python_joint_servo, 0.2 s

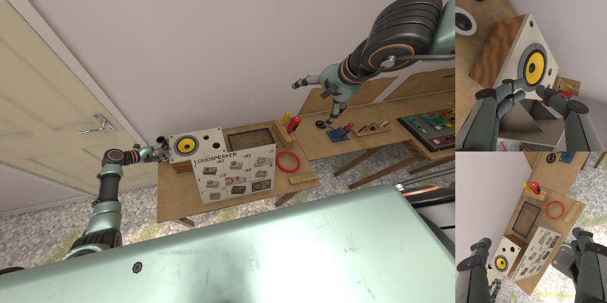R joints 7 129 140 -84 55 26, 416 -344 1353, 41 -13 -90, -81 -50 -30, 126, tips 0 -75 146, 12 74 147, -12 74 147. L joints 13 17 75 66 -68 106, 579 204 997, 41 -68 -61, 32 -52 79, 15, tips 0 16 145, 12 -17 147, -12 -17 147. Torso joints 924. Base. Camera 119 -15 1670, 50 -11 -86, -21 -98 0
right.servo_j([0.120, 2.251, 2.445, -1.469, 0.958, 0.446])
right.gripper.move(0.126)
right.move_thumb(0.000, -0.075, 0.146)
right.move_index(0.012, 0.074, 0.147)
right.move_middle(-0.012, 0.074, 0.147)
left.servo_j([0.226, 0.293, 1.301, 1.152, -1.184, 1.847])
left.gripper.move(0.015)
left.move_thumb(0.000, 0.016, 0.145)
left.move_index(0.012, -0.017, 0.147)
left.move_middle(-0.012, -0.017, 0.147)
torso.move(0.924)
base.move(0.000, 0.000, 0.000)

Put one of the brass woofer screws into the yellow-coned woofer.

left.servo_j([0.212, 0.321, 1.383, 1.158, -1.216, 1.914])
left.gripper.move(0.016)
left.move_thumb(0.000, 0.018, 0.145)
left.move_index(0.012, -0.016, 0.147)
left.move_middle(-0.012, -0.016, 0.147)
